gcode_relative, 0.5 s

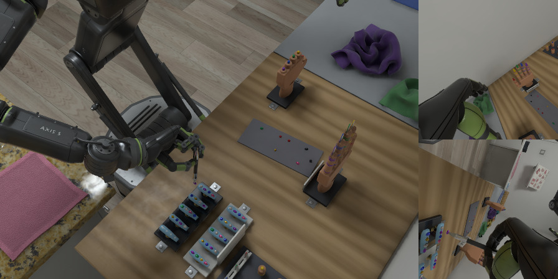R 481 -255 930, 84 34 -42, -42 90 -11, 1, tips 17 39 107, 18 56 110, 4 55 115, -10 43 56, -22 42 51. L 522 94 1201, 0 0 -100, -100 0 0, 96, tips 15 12 123, 21 -106 124, 4 -106 125, -13 -107 122, -28 -104 102. Base. Camera 834 -586 1757, -38 40 -84, 77 64 -4

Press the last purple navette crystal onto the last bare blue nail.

T1 G91 G1 X4.8 Y-99.2 Z-3.0 A0.2 B0.2 C1.0 S0.5
